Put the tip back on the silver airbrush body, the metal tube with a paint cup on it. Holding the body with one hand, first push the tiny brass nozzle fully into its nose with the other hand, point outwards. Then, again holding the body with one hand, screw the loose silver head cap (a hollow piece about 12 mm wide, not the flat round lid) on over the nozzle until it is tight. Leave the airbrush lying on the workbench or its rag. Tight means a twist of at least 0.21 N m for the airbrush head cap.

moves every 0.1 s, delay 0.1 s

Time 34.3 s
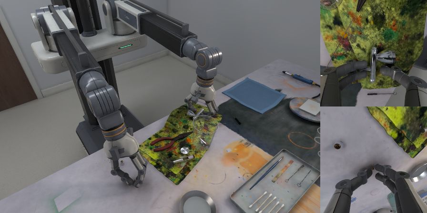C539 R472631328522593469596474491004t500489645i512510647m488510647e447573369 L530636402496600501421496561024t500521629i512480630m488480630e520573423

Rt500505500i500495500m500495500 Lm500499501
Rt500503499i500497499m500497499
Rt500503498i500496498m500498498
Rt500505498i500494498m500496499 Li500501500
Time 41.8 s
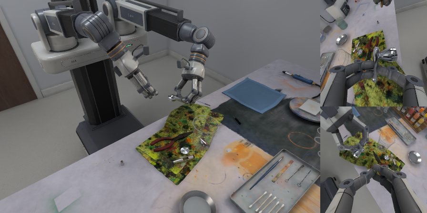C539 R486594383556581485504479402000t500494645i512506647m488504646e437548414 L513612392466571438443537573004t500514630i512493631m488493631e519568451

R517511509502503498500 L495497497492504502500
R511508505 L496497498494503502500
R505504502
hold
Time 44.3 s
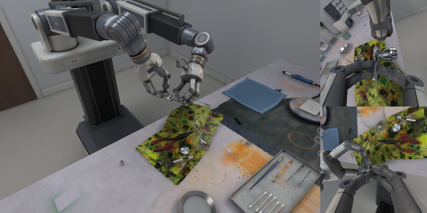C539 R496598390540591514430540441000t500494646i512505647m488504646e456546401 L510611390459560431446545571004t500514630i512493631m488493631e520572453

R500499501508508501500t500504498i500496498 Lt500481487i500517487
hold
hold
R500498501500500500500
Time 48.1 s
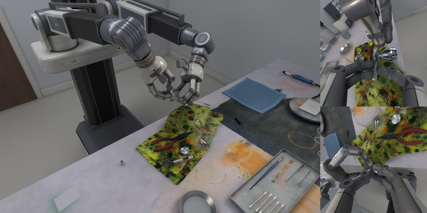C539 R499600390540590519423544454000t500494645i512506647m488504646e458548398 L511612390459560431446545571004t500514630i512493631m488493631e520573453

R499498500
hold
R499498501
hold
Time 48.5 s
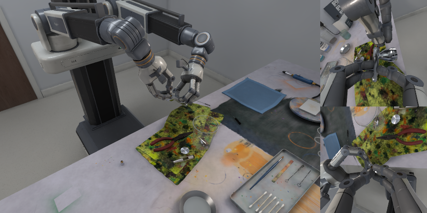C539 R498599390540590519423544454000t500494645i512506646m488504646e458548398 L511612390459560431446545571004t500514630i512493631m488493631e520572452

hold
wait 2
R499499501
hold
R499500501
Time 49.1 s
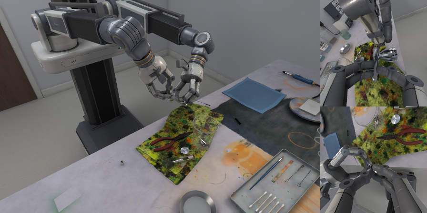C539 R498599390540590519423544454000t500494645i512506646m488504646e458548398 L510611390459560431446545571004t500514630i512493631m488493631e520572453

hold
R500499501
hold
hold
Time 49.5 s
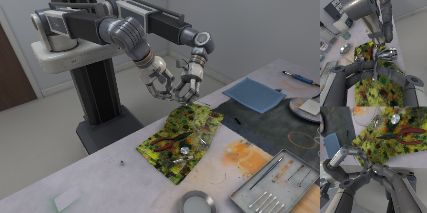C539 R498599390540590519423544454000t500494645i512506646m488504646e458548398 L511612390459560431446545571004t500514630i512493631m488493631e520572452

R499498501
R498498501
R497497501
R497497500500500501500
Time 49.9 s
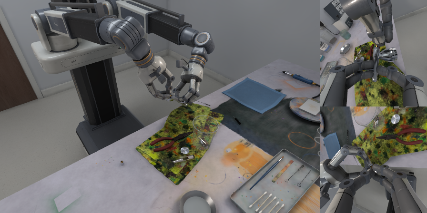C539 R498599390540590519423544454000t500494645i512506646m488504646e458548398 L510611390459560431446545571004t500514630i512493631m488493631e520572453

R499497500501499503500
R500497500502497504500
R500497500502496505500
R500497500502496506500
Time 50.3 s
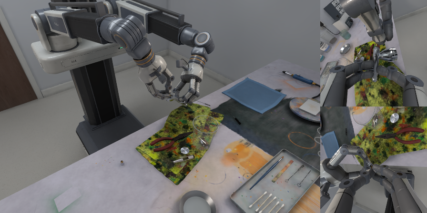C539 R498599390537591521422542453000t500494645i512505646m488504646e460547397 L510611390459560431446545571004t500514630i512493631m488493631e520572452

R500497500502497506500
R500497500501498504500
R499498500501499502500
hold
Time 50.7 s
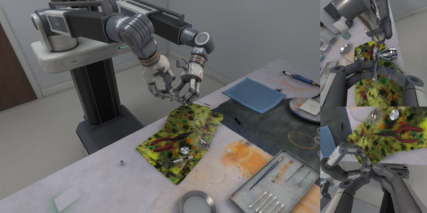C539 R498598390529592525421538451000t500494645i512505646m488504646e464545394 L510611390459560431446545571004t500514630i512493631m488493631e520572453

hold
hold
R500499501
R501499501 Lt500482487i500518485
R501499501
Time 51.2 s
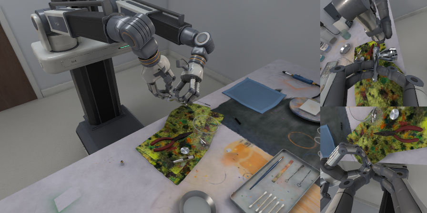C539 R498598390528593526421537451000t500494645i512505646m488504646e465545393 L510611390459560431446545571004t500514630i512493631m488493631e520572453

R501500501
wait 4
R499498500
R500498500
R500499500
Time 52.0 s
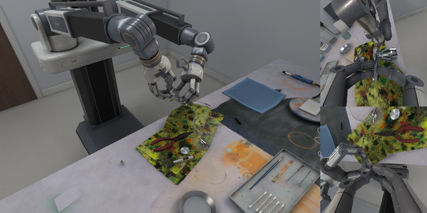C539 R498599390528593526421537451000t500494645i512505646m488504646e465546394 L510611390459560431446545571004t500514630i512493631m488493631e520572453

R500500501
R500500501
Rt500504498i500496499
hold
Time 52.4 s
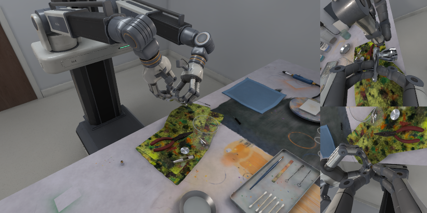C539 R498599390528593526421537451000t500494645i512505646m488504646e465546393 L510611390459560431446545571004t500514630i512493631m488493631e520572453

hold
R500499501499499500500
R500499501499498500500 L499498500500499500500
L499498500500499501500
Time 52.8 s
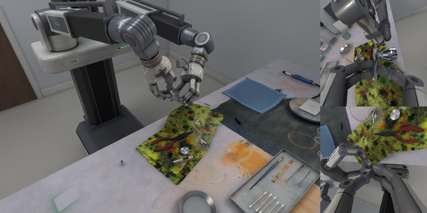C539 R499599390528593525421537450000t500495645i512506647m488504646e466546394 L511612390459560431446545571004t500514630i512493631m488493631e520572453

R499499501500498499500 L499498501501499501500
L499499501
hold
hold
